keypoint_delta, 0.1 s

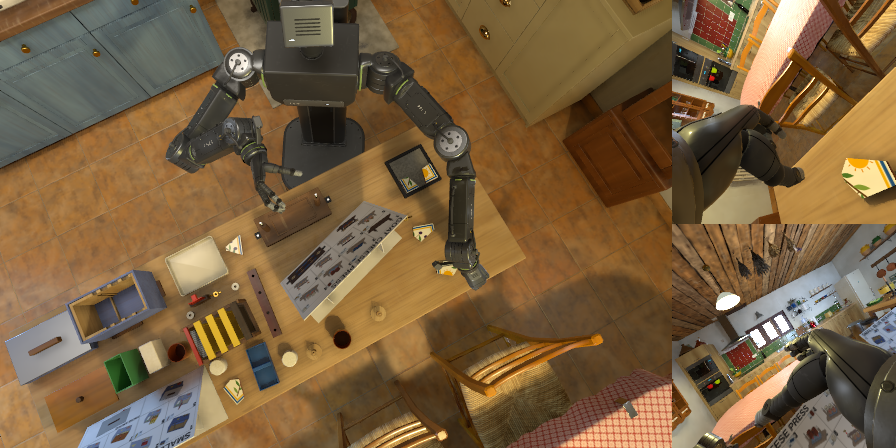R -108 872 238, 91 11 -40, -36 -29 -89, 81, tips 13 -10 103, 18 89 104, 3 90 105, -11 90 102, -24 88 86. L 424 1209 46, 25 96 15, -51 -1 86, 30, tips 13 -10 104, 13 -69 105, 5 -36 62, -9 -34 56, -18 -33 49. Base. Camera 2203, 0 98 17, 100 0 0

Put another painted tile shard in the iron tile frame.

R500500500500500500500500500 L491507501528496498512495481t500500500i501500500m500500500r500500500l500500500
